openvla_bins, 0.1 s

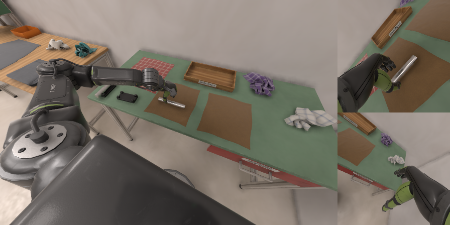R 499 183 209, 0 57 82, 47 -72 51, 96, tips 15 -12 123, 21 106 124, 4 106 125, -13 107 122, -28 104 102. L 5 -80 640, -1 57 82, -63 63 -44, 45, tips 15 -17 124, 21 -77 125, 4 -77 125, -13 -77 121, -27 -79 109. Base. Head 28 55. Camera 1392, 0 -57 -82

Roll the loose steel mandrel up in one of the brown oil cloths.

128 128 128 128 128 128 255 128 128 128 128 128 128 128 128 128 128 128 128 128 128 128 121 127 126 128 132 135 119 128 128 128 128 128 128 128 128 128 128 128 128 128 128 128 128 128 128 128 128
